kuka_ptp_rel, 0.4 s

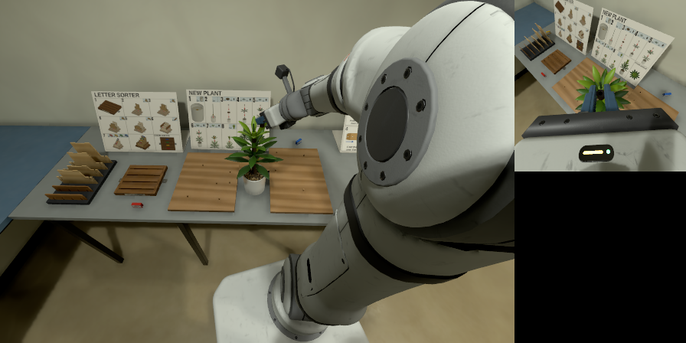R joints 20 -8 130 65 39 85, 507 -24 375, 68 37 -64, 48 -88 0, 14. Torso joints 485. Base. Camera -1 130 739, 63 -17 -75, -26 -97 0

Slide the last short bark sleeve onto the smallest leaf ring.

PTP_REL {A1 -3.11, A2 2.32, A3 -2.37, A4 0.19, A5 -2.37, A6 1.86}
GRIP(0.4)
